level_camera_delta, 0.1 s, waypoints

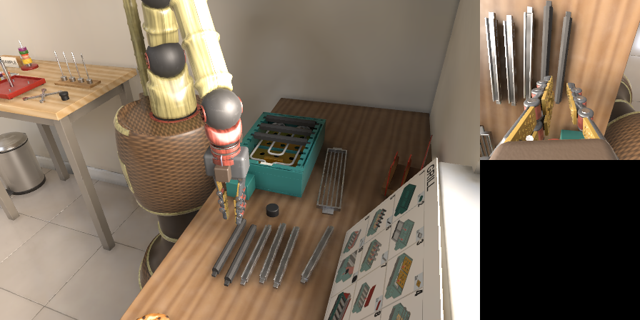R -54 583 651, 1 100 1, -97 0 23, 21. Base. Camera 1458, -3 55 83, 100 6 0

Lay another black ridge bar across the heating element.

R494536486499517501500 B500500500
